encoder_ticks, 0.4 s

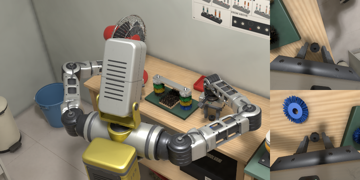R joints 91 43 -97 91 -89 84 -126, 489 -211 14, 0 0 -100, 10 99 0, 46. L joints 99 38 -109 86 99 -77 85, 504 200 14, 0 0 -100, -63 77 0, 46. Torso joints 238. Base. Camera -787 -562 1247, 68 40 -62, 42 -90 -11
3086,2535,944,3081,1033,3002,613,46,3178,2477,803,3026,3169,1174,3018,46,238,0,0,2048

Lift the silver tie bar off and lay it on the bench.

3121,2527,964,3078,1060,3045,662,49,3205,2486,817,3048,3162,1141,2936,68,238,0,0,2048
